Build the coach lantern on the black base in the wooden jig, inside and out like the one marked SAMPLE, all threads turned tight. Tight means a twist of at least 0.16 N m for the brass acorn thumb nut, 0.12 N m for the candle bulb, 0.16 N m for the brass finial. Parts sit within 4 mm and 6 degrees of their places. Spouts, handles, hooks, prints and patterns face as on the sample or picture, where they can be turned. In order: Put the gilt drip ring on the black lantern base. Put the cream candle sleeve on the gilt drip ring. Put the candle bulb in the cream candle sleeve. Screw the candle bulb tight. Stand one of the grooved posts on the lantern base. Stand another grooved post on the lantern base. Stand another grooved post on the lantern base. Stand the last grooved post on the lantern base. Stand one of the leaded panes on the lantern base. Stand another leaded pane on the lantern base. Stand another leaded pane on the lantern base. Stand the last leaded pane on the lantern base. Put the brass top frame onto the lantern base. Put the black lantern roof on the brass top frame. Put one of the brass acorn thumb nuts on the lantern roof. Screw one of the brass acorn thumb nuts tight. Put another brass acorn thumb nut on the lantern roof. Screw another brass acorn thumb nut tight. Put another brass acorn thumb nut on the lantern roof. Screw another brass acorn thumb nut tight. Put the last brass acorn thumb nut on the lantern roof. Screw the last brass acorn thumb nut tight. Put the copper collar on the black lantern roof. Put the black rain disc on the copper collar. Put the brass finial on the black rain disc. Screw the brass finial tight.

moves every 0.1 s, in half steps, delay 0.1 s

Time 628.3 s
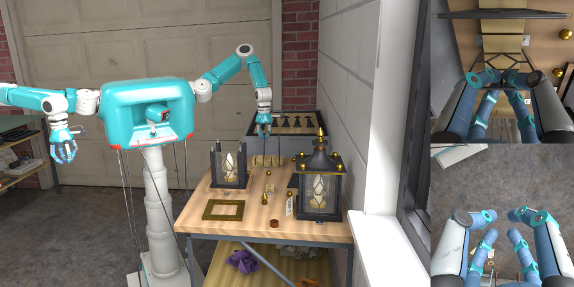C517 R349606558500600500427500432022t500482623i518500624m500518624r483500623e285543591 L554625662500600500554500416006t500511623i510500624m500491624r490500624e538527718

Lt500481488i477500483m500524482r527500481
L498490501t500483489r525500482
L498474501i479500486m500523484
L500462500
L500454500
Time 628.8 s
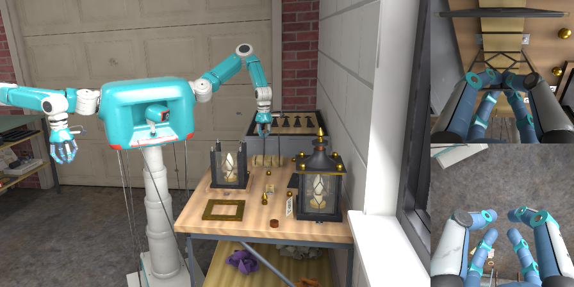C517 R349606558500600500427500432022t500482623i518500624m500518624r483500623e285543591 L554623662500600500554500416002t500508623i508500622m500493623r493500623e537527719

L499446498
L498436494e480492522
L494430489
L490430484
L486436478
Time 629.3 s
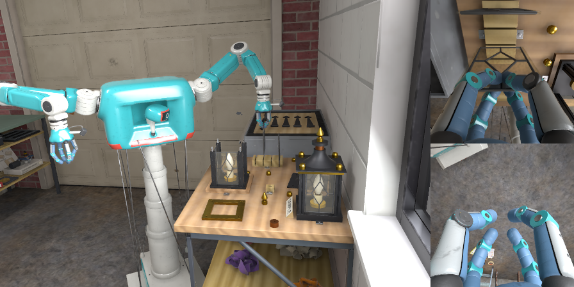C517 R349606558500600500427500432022t500482623i518500624m500518624r483500623e285543591 L553608661500600500554500416002t500508623i508500622m500493623r493500623e532524723

L482440468
L479444461
L477448453
L470454445
L464456436
